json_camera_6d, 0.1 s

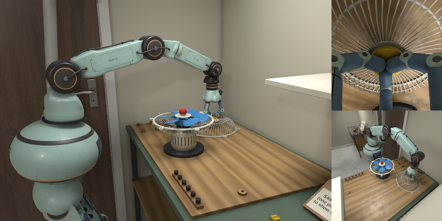R 237 37 1417, 3 96 27, 37 24 -90, 2, tips 0 -11 126, 7 4 126, -7 2 125. Base. Camera 494, -3 -96 -27
{"arm": {"position": [0.237, 0.037, 1.417], "rotation": [0.927, -0.128, 0.352, 0.373, 0.238, -0.897], "gripper": 0.002, "thumb": [0.000, -0.011, 0.126], "index": [0.007, 0.004, 0.126], "middle": [-0.007, 0.002, 0.125]}, "base": [0.000, 0.000, 0.000]}

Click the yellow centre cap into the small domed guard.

{"arm": {"position": [0.236, 0.027, 1.413], "rotation": [0.927, -0.127, 0.352, 0.373, 0.238, -0.897], "gripper": 0.052, "thumb": [0.000, -0.036, 0.138], "index": [0.031, 0.018, 0.138], "middle": [-0.031, 0.018, 0.138]}, "base": [0.000, 0.000, 0.000]}
